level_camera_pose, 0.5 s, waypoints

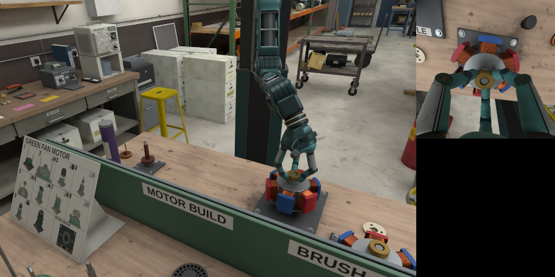R 239 487 674, 0 100 1, -62 -1 78, 31, tips 0 -25 152, 19 11 152, -22 12 152. Base. Camera 1383, -1 47 88, 100 3 0
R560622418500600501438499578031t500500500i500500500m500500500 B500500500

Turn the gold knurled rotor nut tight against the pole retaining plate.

R560622418500600501462499593050t500492501i510506501m492504501
